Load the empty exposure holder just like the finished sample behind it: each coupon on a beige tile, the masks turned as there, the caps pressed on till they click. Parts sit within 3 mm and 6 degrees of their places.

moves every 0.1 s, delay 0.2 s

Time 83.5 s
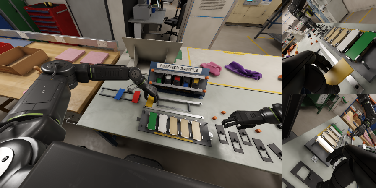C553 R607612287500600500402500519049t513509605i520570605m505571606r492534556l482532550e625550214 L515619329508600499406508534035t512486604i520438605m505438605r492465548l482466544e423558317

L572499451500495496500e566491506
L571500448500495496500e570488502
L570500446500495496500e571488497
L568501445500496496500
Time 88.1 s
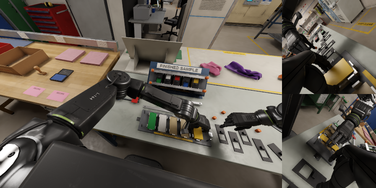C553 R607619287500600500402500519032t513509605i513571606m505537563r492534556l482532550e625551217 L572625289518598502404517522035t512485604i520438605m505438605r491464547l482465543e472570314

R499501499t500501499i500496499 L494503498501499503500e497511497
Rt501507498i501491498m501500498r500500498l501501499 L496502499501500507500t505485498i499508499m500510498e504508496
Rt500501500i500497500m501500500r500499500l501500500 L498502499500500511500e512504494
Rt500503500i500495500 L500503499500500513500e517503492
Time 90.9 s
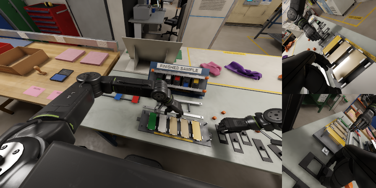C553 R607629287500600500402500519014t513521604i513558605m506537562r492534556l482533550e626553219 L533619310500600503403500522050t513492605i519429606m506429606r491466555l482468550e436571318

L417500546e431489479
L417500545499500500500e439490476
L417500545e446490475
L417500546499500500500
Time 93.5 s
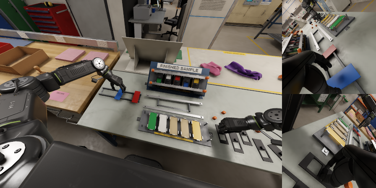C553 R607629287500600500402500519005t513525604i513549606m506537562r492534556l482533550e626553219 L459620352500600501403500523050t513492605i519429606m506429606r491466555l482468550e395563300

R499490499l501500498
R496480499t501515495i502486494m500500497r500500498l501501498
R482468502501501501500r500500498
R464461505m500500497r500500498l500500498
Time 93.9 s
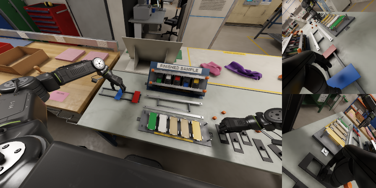C553 R607627286500600500402500519003t513527604i513548605m506537559r492534553l482533548e626553218 L459620352500600501403500523050t513492605i519429606m506429606r491466555l482468550e395563300

R444464509502501502500
R428472512502501503500m500500497r500500498l500500498 L499500499
R418483514503500503500
R413490515503500503500e501501534
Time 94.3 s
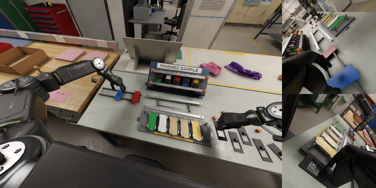C553 R592616289499600502402499520003t513527604i513548605m506537556r492534550l482533546e626551217 L459620352500600501403500523050t513492605i519429606m506429606r491466555l482468550e395563300

R411495515503501504500m500501498r500501498l500501498
R410497515504501504500
R410498514504501504500
R409498514504501504500e486506566
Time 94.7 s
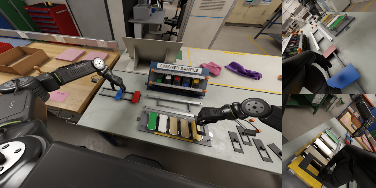C553 R569614294497600504402496521003t512527604i513548605m506538554r492534549l482534544e626552224 L459620352500600501403500523050t513492605i519429606m506429606r491466555l482468550e395563300

R409499514504501504500t502515496r499501499e479504573
R410500514504501504500
R414504513504500504500
R421507512503500504500
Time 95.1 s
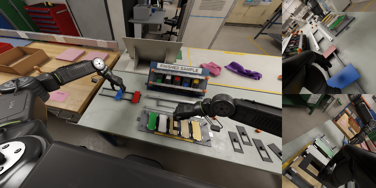C553 R537614300494600508403492522004t512527604i513548605m506538553r491535547l482535543e620554250 L459620352500600501403500523050t513492605i519429606m506429606r491466555l482468550e395563300

R438512508503500504500
R457514505
R475512502
hold
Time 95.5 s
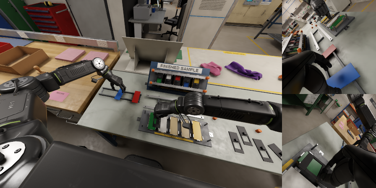C553 R516617303491599510403489522004t513527605i513548605m506538553r491535547l482535543e610559267 L459620352500600501403500523050t513492605i519429606m506429606r491466555l482468550e396563300

hold
hold
hold
hold
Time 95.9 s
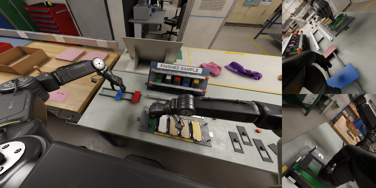C553 R513619304490599511403488522004t513527605i513548605m506538553r491535547l482535543e608561270 L459620352500600501403500523050t513492605i519429606m506429606r491466555l482468550e395563300

hold
hold
R502500498
hold
R502500498t503515494i503487495r500501500
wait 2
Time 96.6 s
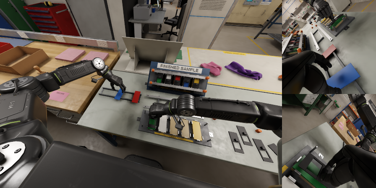C553 R513619304490599511403488522004t513527604i513548605m506538553r491536547l482535543e608561269 L459620352500600501403500523050t513492605i519429606m506429606r491466555l482468550e395563300

hold
R501499500501505501500 L501506498500505500500
R501499500501509502500 L502513497499509500500
R501504500501509502500 L502519497
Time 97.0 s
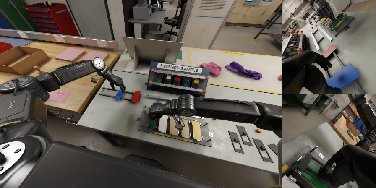C553 R514619304490599511403488522003t513528604i516549606m506538553r491536547l482535543e608561269 L459620352500600501403500523050t513492605i519429606m506429606r491466555l482468550e395563300

R501508499 L501521497500505501500
R500508499 L500518498
R500505498 L500514498
R499503496
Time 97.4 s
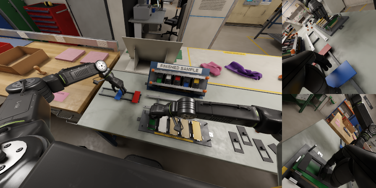C553 R514620304489599513406486530003t513528604i516549606m506538553r491536547l482535543e609564267 L459626351500600500405500531050t513492605i519429606m506429606r491466555l482468550e398565301

R499501495499500500500t503514496i500485494
R500502496495499501500
R501502499492499502500e498490506
R503502500493499502500
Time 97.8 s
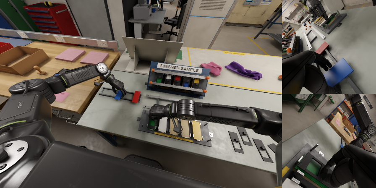C553 R514622303489599512406486530003t514527604i514549605m506538553r491536547l482535543e609565267 L459629351500600500405500531050t513492605i519429606m506429606r491466555l482468550e399567301

R504501500495499500500
R503501500497500495500
R501502500497500491500
R498502500497500490500
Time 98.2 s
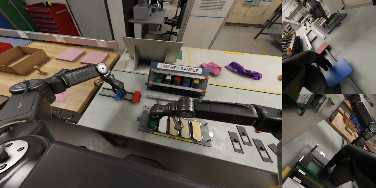C553 R514622303488599505405487530003t514528604i513549605m506538553r491536547l482535543e609563268 L459629351500600500405500531050t513492605i519429606m506429606r491466555l482468550e399567301

R498502500498500492500
R498502500499500495500
hold
hold
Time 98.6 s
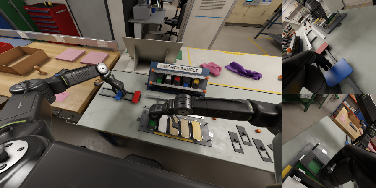C553 R514623304498600502405497530003t514527604i513549605m506538553r491536547l482535543e605561273 L459629351500600500405500531050t513492605i519429606m506429606r491466555l482468550e399567302

R500502499
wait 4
Rt501514495i503486495 L501499499
hold
hold
R500498499
R501494498501499500500
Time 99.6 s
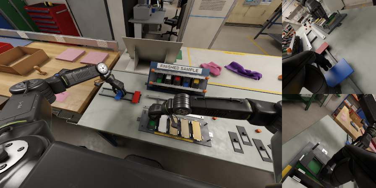C553 R514623304499600502405498530003t515527604i515548606m506538553r491536547l482535543e605561273 L459629351500600500405500531050t513492605i519429606m506429606r491466555l482468550e399567302

R501491498506496502500
R500489498511493505500 L501499499
R500490498513491506500
R500493498512492505500
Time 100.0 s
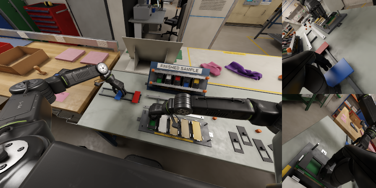C553 R514621304497600507404495527003t514527604i516549606m506538553r491536547l482535543e606560272 L460629351500600500405500531050t513492605i519429606m506429606r491466555l482468550e399567301

R500496498509494504500
hold
hold
hold
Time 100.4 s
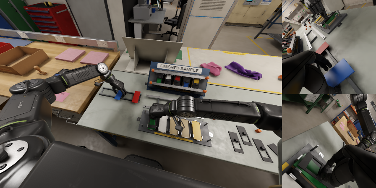C553 R514619304491598517402488519003t514527604i516549606m506538553r491536547l482535543e608561269 L460629351500600500405500531050t513492605i519429606m506429606r491466555l482468550e399567302

hold
R501498499500506503500
R502499499500511505500
R502503498500510505500
R502508498
